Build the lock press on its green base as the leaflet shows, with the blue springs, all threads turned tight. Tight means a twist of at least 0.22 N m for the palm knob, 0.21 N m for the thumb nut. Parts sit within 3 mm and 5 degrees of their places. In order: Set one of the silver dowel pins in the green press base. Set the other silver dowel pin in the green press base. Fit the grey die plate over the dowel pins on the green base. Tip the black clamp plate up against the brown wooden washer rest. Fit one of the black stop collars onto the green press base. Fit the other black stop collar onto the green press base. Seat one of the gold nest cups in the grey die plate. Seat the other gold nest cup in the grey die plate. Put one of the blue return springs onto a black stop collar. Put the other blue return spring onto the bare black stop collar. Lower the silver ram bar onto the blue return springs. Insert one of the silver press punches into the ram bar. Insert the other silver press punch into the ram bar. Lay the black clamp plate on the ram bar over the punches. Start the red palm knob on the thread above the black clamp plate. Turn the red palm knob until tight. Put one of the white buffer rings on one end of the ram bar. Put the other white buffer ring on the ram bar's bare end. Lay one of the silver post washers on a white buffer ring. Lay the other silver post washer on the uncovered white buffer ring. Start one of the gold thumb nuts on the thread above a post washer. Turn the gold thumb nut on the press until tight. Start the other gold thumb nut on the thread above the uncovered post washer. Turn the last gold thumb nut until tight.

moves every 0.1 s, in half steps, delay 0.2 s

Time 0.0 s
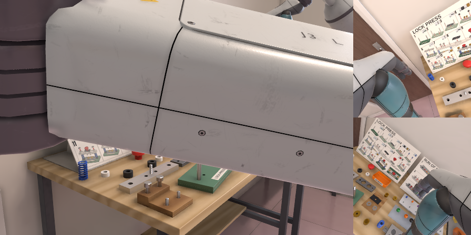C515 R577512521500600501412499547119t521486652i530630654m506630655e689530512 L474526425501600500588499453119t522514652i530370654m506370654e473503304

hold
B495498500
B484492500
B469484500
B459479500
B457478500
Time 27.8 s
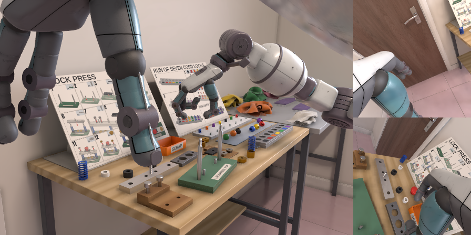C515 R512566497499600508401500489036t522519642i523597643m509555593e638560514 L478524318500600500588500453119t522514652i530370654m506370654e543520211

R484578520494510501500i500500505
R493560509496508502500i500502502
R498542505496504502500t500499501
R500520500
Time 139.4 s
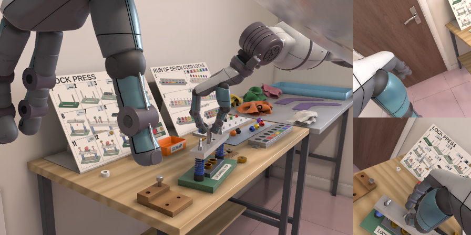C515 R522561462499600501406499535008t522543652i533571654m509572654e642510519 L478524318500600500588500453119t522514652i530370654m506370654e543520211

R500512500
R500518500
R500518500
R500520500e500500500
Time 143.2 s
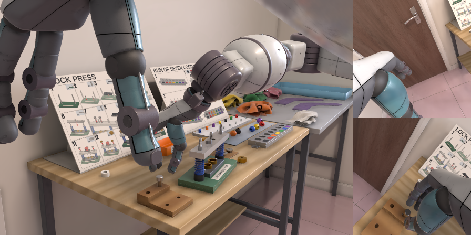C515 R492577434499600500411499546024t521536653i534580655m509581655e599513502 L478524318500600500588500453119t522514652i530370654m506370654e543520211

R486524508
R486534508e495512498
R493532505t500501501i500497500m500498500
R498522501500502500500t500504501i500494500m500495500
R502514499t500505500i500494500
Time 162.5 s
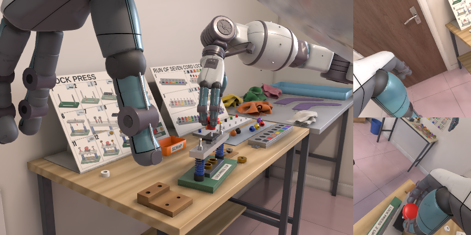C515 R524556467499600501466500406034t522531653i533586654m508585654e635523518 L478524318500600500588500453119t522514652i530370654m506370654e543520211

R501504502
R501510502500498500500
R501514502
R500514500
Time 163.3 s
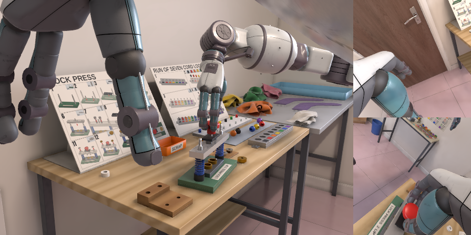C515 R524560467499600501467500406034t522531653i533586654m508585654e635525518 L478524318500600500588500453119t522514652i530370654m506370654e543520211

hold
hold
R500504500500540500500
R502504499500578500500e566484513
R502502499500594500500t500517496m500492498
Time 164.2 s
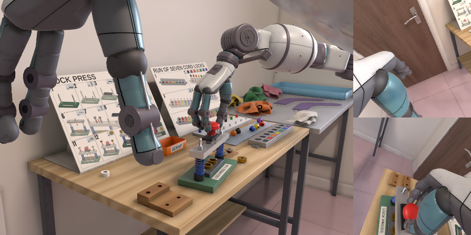C515 R525560467500600500416500445034t520531653i533585655m508585654e648522521 L479523318500600500588500453119t522514652i530370654m506370654e543520211

R499504498501582502500
R499504498501582502500t503517496
R499504498500584500500
R499504498502588499500
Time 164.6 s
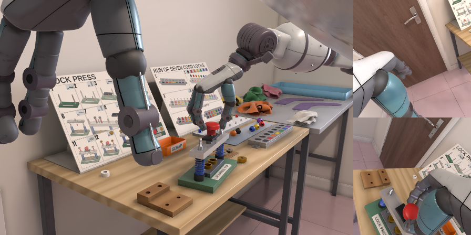C515 R525560467500600500400500500034t519531653i533585655m509586654e652518521 L479523318500600500588500453119t522514652i530370654m506370654e543520211

R499502498502594499500
R497504499502600499500e404478478
R497504499502604499500
R497504497504606498500e384462463
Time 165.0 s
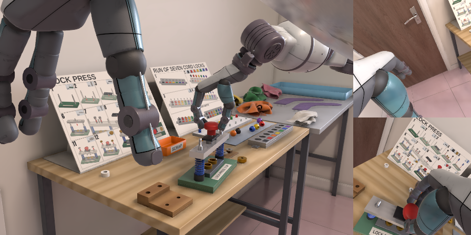C515 R525560467499600499419500559034t520531653i533585655m509586654e642516519 L479523318500600500588500453119t522514652i530370654m506370654e543520211

R497504497504608498500e390420451 Le500504500
R497504499503608497500e402378438
R500504500503606497500e415364428
R501502502501606497500e426376423
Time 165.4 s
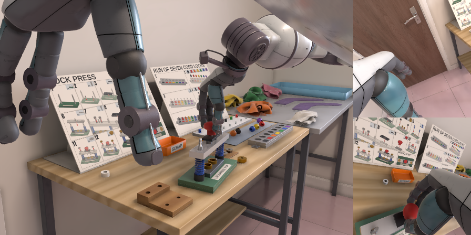C515 R524560466498600499490501600034t520531653i533585655m508586654e617500510 L479523318500600500588500453119t522514652i530370654m506370654e542520211

R499502503502604499500t504517496i499493498e433400424
R499502503502582499500e450442445
R499502503501556497500e466474467
R499502503499542498500e479480476
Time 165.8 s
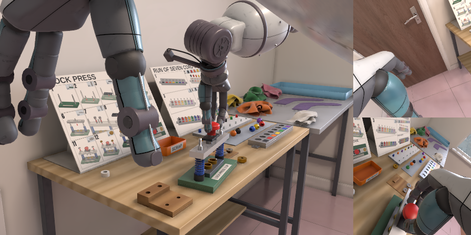C515 R524560466498600500555500583034t521531653i534585654m509585654e605480496 L478524318500600500588500453119t522514652i530370654m506370654e543520211

R499502503500538500500e483476477
R500502500500538500500e484454463
R501502502500530500500t501509499i500496500m500496499e487438454
R501500502502516499500t499500500i500499500m500500501
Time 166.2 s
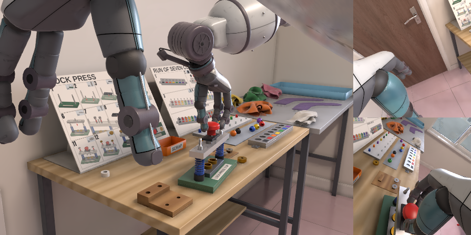C515 R524560466499600500574501567034t521531653i534585654m508585654e602477493 L479524318500600500588500453119t522514652i530370654m506370654e543520211

R501500502502480499500t500499500i500501500m500501500e504478489
R502502504499432498500
R501500502499398498500t500500499i500501500m500501500e550510542
R502500499500384500500t500500499i500502500m500501500e568542569
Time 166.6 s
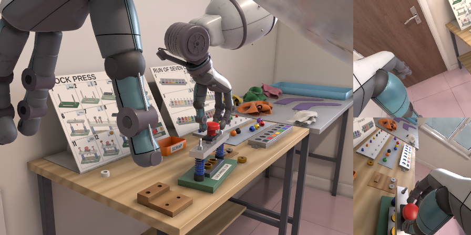C515 R524560467500600500567500574038t522528653i534586655m508587655e602468488 L478524318500600500588500453119t522514652i530370654m506370654e543520211

R501500497500382500500t499497500i500504500m500504500e580562581
R502500499498382501500e594572584
R502500499499382503500e608584584
R503498501499382503500t500499500m500501500
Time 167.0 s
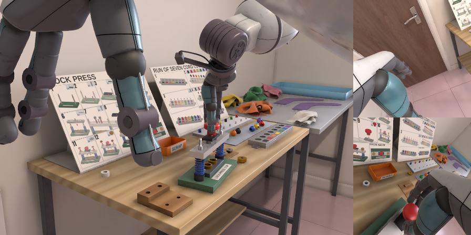C515 R524560466501600500502500600042t521527653i534589655m508589655e613475498 L479524318500600500588500453119t522514652i530370654m506370654e543520211

R503498501499386503500
R501498502499392503500e615550545
R501500502497398503500
R501498502496408502500e585540525
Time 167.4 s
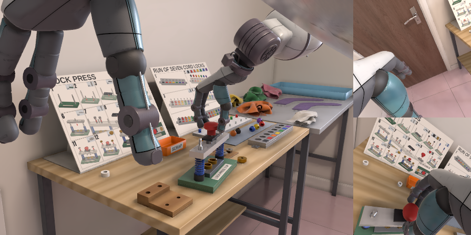C515 R524560466501600501429500570045t521525653i534590655m508591655e634489512 L479523318500600500588500453119t522514652i530370654m506370654e543520211

R501498502496416502500
R499496503497420503500
R499498503497422503500e533530510
R499498503498426501500
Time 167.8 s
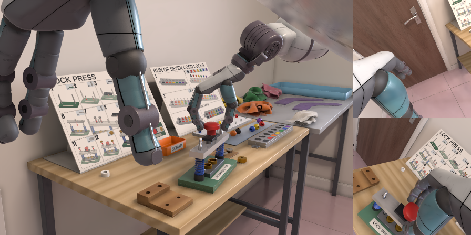C515 R525560466500600501401500514045t521525653i534590655m508591655e651497517 L479523318500600500588500453119t522514652i530370654m506370654e543520211

R498498501498426501500m501500500
R498500501497426499500
R499500503497428499500
R499498503497426499500
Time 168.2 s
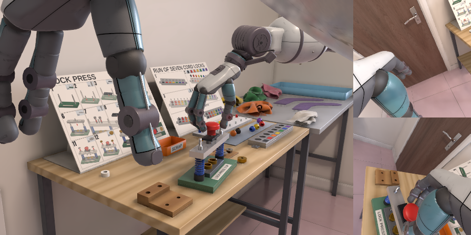C515 R525560467499600501408500461045t521525653i534590655m509591655e654502519 L479524318500600500588500453119t522514652i530370654m506370654e543520211

R499498503497420499500e446526497
R496500502497412499500
R496500500499404498500e411520486
R496500500499392498500e397510477
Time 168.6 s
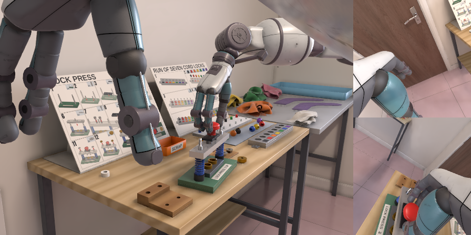C515 R525560467499600501441500419045t521525653i534590655m509591655e647509519 L479523318500600500588500453119t522514652i530370654m506370654e543520211

R497498499501386497500
R497498499501382497500e383504461
R497502497501382497500
R495498498501382497500e394490452
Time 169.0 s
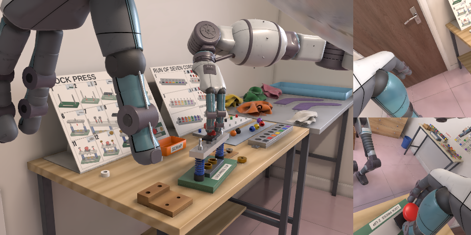C515 R525560467498600500513500401045t521525653i534591655m509591655e628512515 L478523318500600500588500453119t522514652i530370654m506370654e543520211

R497500497503382497500e406456447
R497496499506382498500e427408442
R499494498506384498500t500502501i500497500m500496500e444388441
R502494499504384498500t500506501i500493500m500493500e461392445
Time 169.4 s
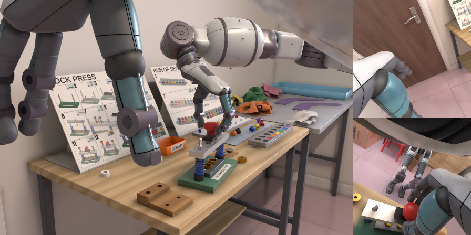C515 R524561467498600499588501452045t521525653i534591655m509591655e604504504 L478524318500600500588500453119t522514652i530370654m506370654e543520211

R502496499503404497500t500509500i500490500e477418457
R501498502503446497500t500501500i500499500m500499500
Rt500506498i499499499m499498498
Rt501513497i499496498m499495497
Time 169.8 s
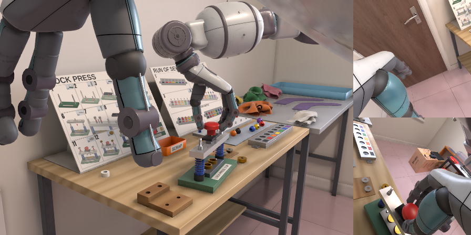C515 R524560466500600500599500512037t521528654i534585655m509586655e599490497 L479524318500600500588500453119t522514652i530370654m506370654e543520211

Rt502518496i499493498m499492497
R500500500501520502500t502516496
R500500500501560502500t502517496i499492498m500491498e509502507
R500500500501594502500
